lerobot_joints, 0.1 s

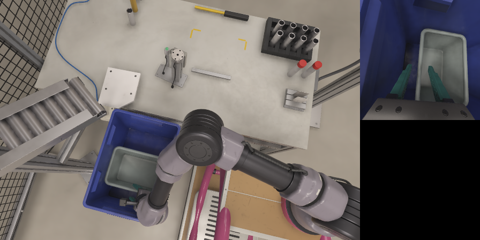R joints -74 75 41 105 -138 56 -87, 105 521 761, 11 45 -89, 99 -2 11, 44. Camera 209 368 1867, 22 3 -97, 23 -97 3
{"j1.pos": -73.8, "j2.pos": 75.1, "j3.pos": 40.8, "j4.pos": 104.7, "j5.pos": -138.0, "j6.pos": 55.8, "j7.pos": -87.4, "grip.pos": 56}

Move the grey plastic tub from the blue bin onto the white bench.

{"j1.pos": -73.8, "j2.pos": 75.5, "j3.pos": 40.7, "j4.pos": 104.2, "j5.pos": -138.1, "j6.pos": 55.5, "j7.pos": -87.5, "grip.pos": 56}
